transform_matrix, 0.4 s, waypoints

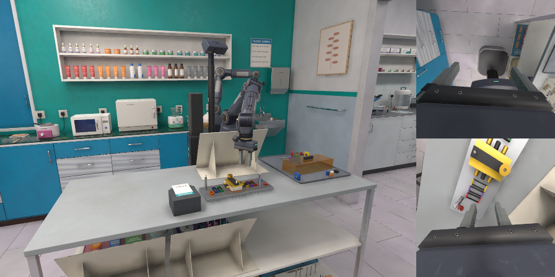R -50 -701 133, -1 0 -100, -59 81 0, 38. L 419 151 385, 0 0 -100, 0 -100 0, 110. Base. Camera -527 -1747 537, 25 94 -23, 97 -26 -1
right matrix: -0.806 -0.592 -0.007 -0.050 -0.592 0.806 -0.005 -0.701 0.008 0.001 -1.000 0.133; gripper: 0.038
left matrix: 1.000 0.000 -0.001 0.419 0.000 -1.000 0.002 0.151 -0.001 -0.002 -1.000 0.385; gripper: 0.110
base: 0.000 0.000 0.000

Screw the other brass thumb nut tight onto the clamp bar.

right matrix: -0.531 -0.847 -0.004 0.107 -0.847 0.531 -0.004 -0.684 0.006 0.001 -1.000 0.128
left matrix: 1.000 0.000 -0.001 0.419 0.000 -1.000 0.000 0.151 -0.001 0.000 -1.000 0.385
